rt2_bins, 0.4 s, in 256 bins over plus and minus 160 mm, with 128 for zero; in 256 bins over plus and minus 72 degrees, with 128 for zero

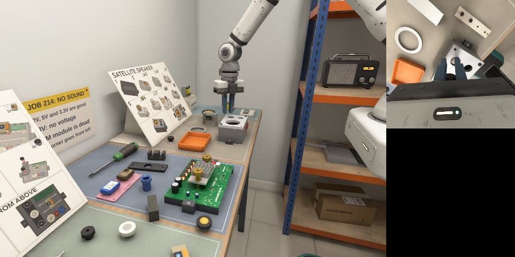R 574 -144 95, 0 1 -100, -80 -60 -1, 16. Base. Camera 397 748 357, 32 -88 -35, -94 -34 -1

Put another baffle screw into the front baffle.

0 127 74 123 127 128 207 217 128 128 128
